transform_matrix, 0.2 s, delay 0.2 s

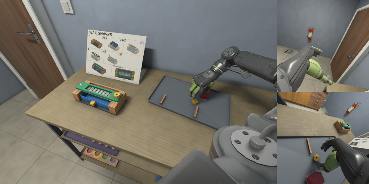R 277 -562 70, 0 0 -100, 30 95 0, 51, tips 15 14 124, 24 80 125, 7 80 125, -10 40 66, -21 39 59. L 461 257 494, 78 -35 -52, -51 -84 -20, 96, tips 15 12 123, 21 -106 124, 4 -106 125, -13 -107 122, -28 -104 102. Base. Head -35 43. Camera 88 -49 514, 60 -41 -69, -57 -82 0
right matrix: -0.953 0.304 0.002 0.277 0.304 0.953 0.003 -0.562 -0.001 0.004 -1.000 0.070; gripper: 0.051; thumb: 0.015 0.014 0.124; index: 0.024 0.080 0.125; middle: 0.007 0.080 0.125; ring: -0.010 0.040 0.066; little: -0.021 0.039 0.059
left matrix: 0.371 -0.505 0.779 0.461 -0.417 -0.840 -0.346 0.257 0.830 -0.197 -0.523 0.494; gripper: 0.096; thumb: 0.015 0.012 0.123; index: 0.021 -0.106 0.124; middle: 0.004 -0.106 0.125; ring: -0.013 -0.107 0.122; little: -0.028 -0.104 0.102
base: 0.000 0.000 0.000
head: -0.606 0.758

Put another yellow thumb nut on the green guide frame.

right matrix: -0.953 0.304 -0.004 0.277 0.304 0.953 -0.003 -0.562 0.002 -0.004 -1.000 0.047; gripper: 0.050; index: 0.024 0.079 0.125; ring: -0.010 0.041 0.065
left matrix: 0.371 -0.505 0.779 0.461 -0.416 -0.841 -0.346 0.257 0.830 -0.196 -0.522 0.494
